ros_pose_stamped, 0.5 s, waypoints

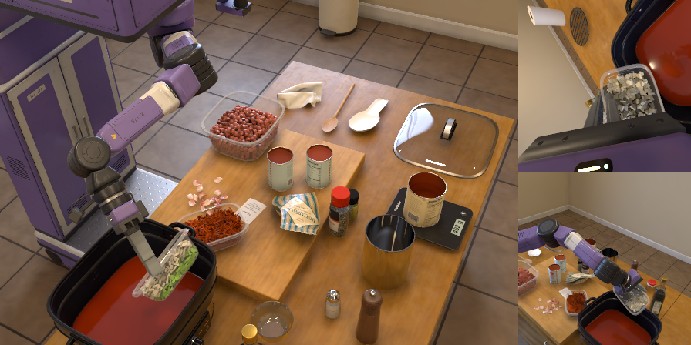R 716 -670 343, 68 -28 -68, -59 33 -73, 9. Camera 1299 -1213 1329, -37 62 -69, 88 48 -4
pose: {position: {x: 0.7161, y: -0.6699, z: 0.3426}, orientation: {x: -0.478, y: 0.781, z: -0.323, w: 0.239}}
gripper: {position: 0.0090}

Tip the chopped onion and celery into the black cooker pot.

pose: {position: {x: 0.6892, y: -0.6732, z: 0.3476}, orientation: {x: -0.429, y: 0.749, z: -0.372, w: 0.342}}
gripper: {position: 0.0000}
